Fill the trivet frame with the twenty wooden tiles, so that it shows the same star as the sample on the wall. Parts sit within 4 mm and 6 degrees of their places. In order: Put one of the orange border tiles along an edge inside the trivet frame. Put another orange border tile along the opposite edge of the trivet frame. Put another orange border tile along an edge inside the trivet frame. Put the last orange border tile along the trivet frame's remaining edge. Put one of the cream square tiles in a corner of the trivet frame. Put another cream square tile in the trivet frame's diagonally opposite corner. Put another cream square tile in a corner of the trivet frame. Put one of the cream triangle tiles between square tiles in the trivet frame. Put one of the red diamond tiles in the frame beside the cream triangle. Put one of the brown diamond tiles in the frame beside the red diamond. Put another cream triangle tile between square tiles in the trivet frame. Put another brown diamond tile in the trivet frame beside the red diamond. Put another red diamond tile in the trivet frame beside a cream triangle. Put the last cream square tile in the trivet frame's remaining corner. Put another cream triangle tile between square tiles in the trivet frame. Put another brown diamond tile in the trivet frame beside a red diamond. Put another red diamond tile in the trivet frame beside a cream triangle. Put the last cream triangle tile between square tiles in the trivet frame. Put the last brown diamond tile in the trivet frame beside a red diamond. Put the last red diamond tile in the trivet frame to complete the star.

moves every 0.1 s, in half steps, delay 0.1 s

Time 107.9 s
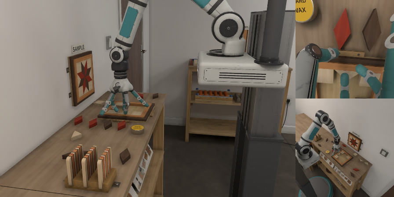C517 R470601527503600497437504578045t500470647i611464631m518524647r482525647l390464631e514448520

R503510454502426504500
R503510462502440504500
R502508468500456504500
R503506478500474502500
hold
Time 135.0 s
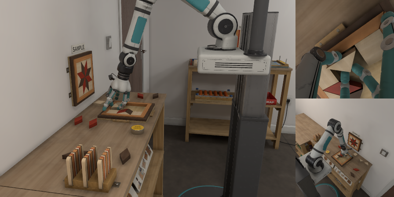C517 R459607564474596503594526480029t500477646i595469642m513518646r487518647l407469643e517453561

Ri510497493r498502500l489497493
Ri511496492l487496492
Ri511496491l488496491
R492496503502500500500i509497492l490497492
R484494503504498500500i507498494
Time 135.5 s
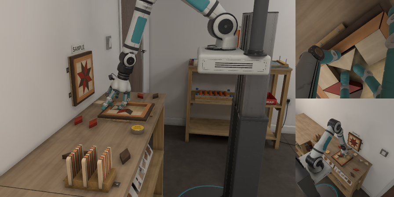C517 R459607564474596504594526480035t500474646i607465634m515520646r485521647l393465634e517454561

R486496503l497499498
R492498503l496499496
hold
Rl497499497
R506496502
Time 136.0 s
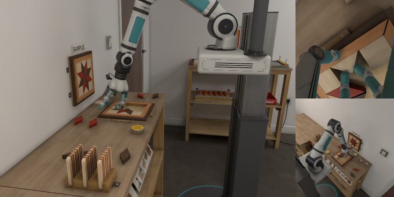C517 R456607564474596505595526481035t500474646i612464629m515520646r485521647l389464630e517454561

R510492501
R508484505502502496500
R504478504499502488500
R498468500495500478500
R496464498492498472500
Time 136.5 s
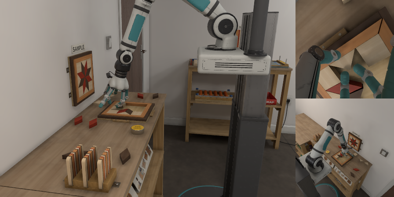C517 R457603565480598505596520480035t500474646i612464629m515520646r485521647l387464629e519452561

R498472498495498480500
R502488500497500492500
hold
hold
hold
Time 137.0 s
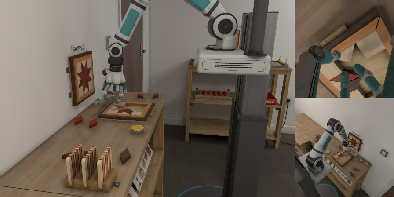C517 R457599564491600502598509480035t500474646i612464629m515520646r485521647l387464629e519451562

hold
R502500502
hold
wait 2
R515496517500516500500t500496500m502503500r498503499
R528494534500532500500t500495500m503504500r497504499
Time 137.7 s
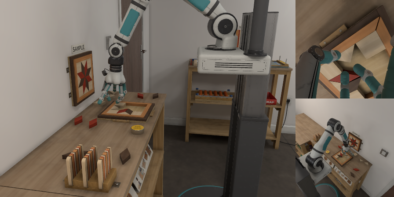C517 R458599565492600502597509476036t500474646i612464629m515521646r485521647l387464629e519451563

R541492549500552498500r497504500
R550490557500570498500
R554490563500584498500
R554492564500592498500
R554496563500596496500
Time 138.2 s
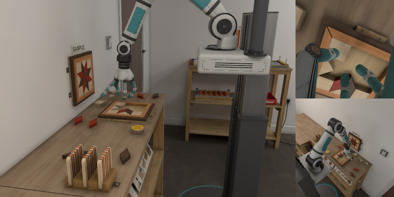C517 R469597579495600505568507427045t500470646i612464629m518524646r482525646l387464629e523447568

R552496559500596496500
R548498559500596498500
R548500557500596500500
R548500555498596500500
R548502555498596500500
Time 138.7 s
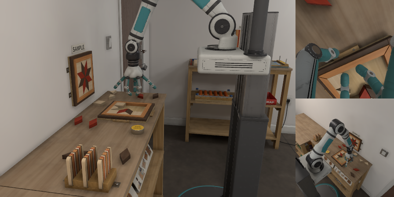C517 R482597595502600505484505401045t500470646i612464629m518524646r482525646l387464629e527445577

R548504557500598500500
R548504557500598500500
R550506557500596502500
R552508559500596502500
R554510563500596502500
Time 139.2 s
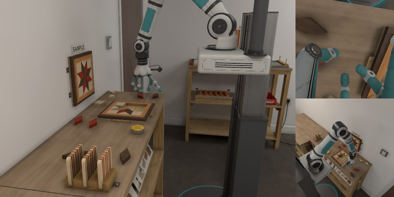C517 R495599610504600501412504453045t500470646i612464629m518524646r482525646l387464629e532444588

R556512564500594502500
R556512560502584502500
R550512555502570502500
R541512543502552500500
R530510532502534500500
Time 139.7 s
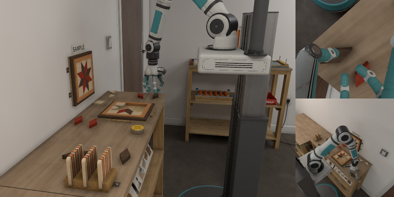C517 R510603627502600499405502532045t500470646i612464629m518524646r482525646l387464629e539446602

R515504517502518500500
R506498506
hold
hold
hold
hold
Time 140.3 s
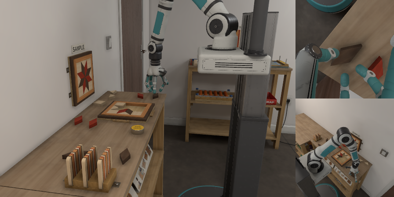C517 R512603629502600500408502539045t500470646i612464629m518524646r482525646l387464629e540447603

hold
R500498498
hold
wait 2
R502514498
R502528498
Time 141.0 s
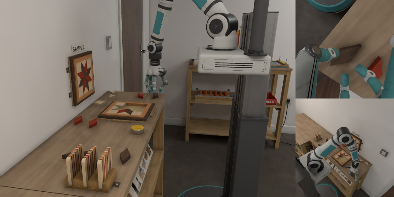C517 R512604629502600500408502539045t500470646i612464629m518524646r482525646l387464629e540446603

R502530498
R502522500
R504514500
R502508500
hold
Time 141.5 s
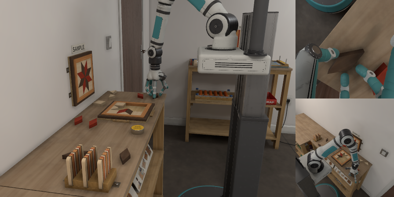C517 R512610629502600499408502539045t500470646i612464629m518524646r482525646l387464629e536451606

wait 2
Rt500503500m498498500r502497500
Rt500504500m497497500r503496500
Rt500504500m497497500
Rt500504500m497496500r503496500
Rt500504500m497496500r502496500
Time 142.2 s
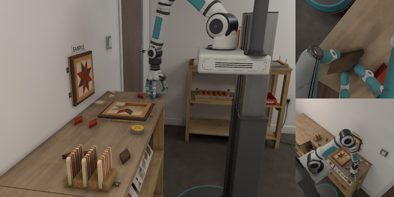C517 R512610629502600500408502539036t500474646i612464629m515521646r485521647l387464629e536452606

Rt500502499m499498499r501498499l501500501
Rt500505498i496501504m498497498r503496498l505502505
Ri494502505l506502505
R502490498t500505498i494502505m498497499r503496498l506502505
R500474496i494502505l506502505
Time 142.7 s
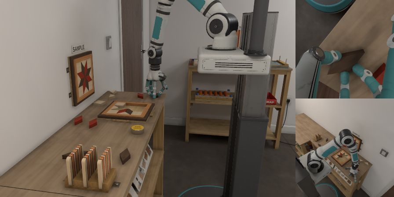C517 R512610629502600500408502539031t500477646i607465634m514519646r486519646l393465634e536451606

R487466479500506502500i494502505l506502505
R469468452500514502500i494502505l506502505
R458474435500520500500t500497502i508497493m501501501r498502502l492497493
R469486454500514500500r498502502
R491494483t500501500i505498495m499498500r500499500l493497494
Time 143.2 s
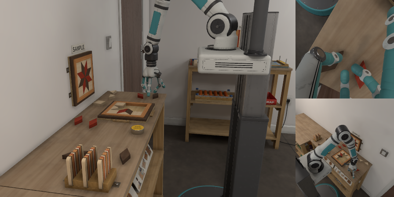C517 R504603619501600500413501549027t500479645i606466635m513517645r488517645l394466636e536446598

Rt500500501i504499496m500501501r499501501l496499496
Rt500502499i501500499m499499499r501498499
Rt500499501i503499497m501501501r499501501l498499498
Rt500498501m501502501r499501501
R509498509500498500500t500494501m504505501r497505501l496499496
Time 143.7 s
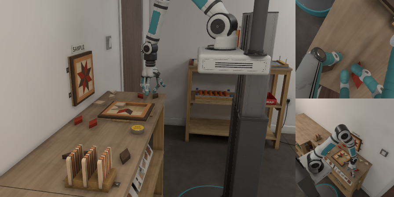C517 R504603618501600500413501549027t500479646i612464630m513517646r487517646l390464632e535446596

R520498525500494500500t500491500m505507500r495507500l498500498
R526500534500490502500
R526502536500488502500m503504500l497499497
R526506532500490502500
R524508530502492500500
